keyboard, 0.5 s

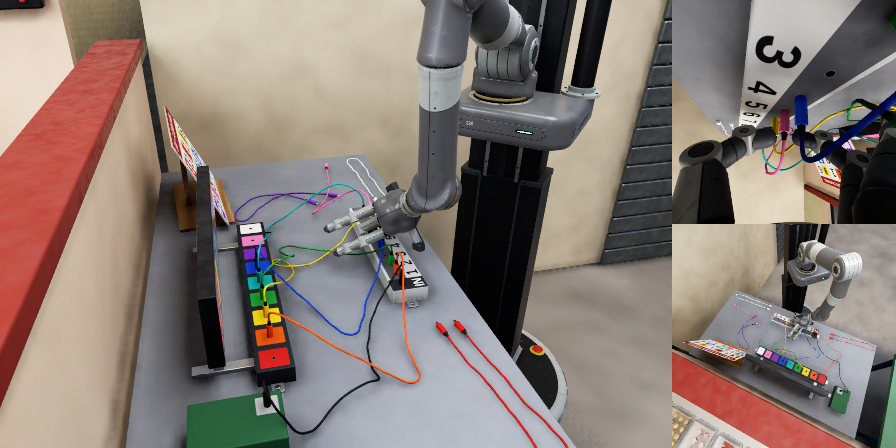R 88 670 1200, -40 67 62, -84 0 -54, 18, tips 0 -22 158, 30 123 159, 0 20 160, -30 124 158. Base. Camera 1535, -1 48 88, 100 1 0

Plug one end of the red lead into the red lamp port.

> d3 r3 s5 x2 middle 0 -1 0
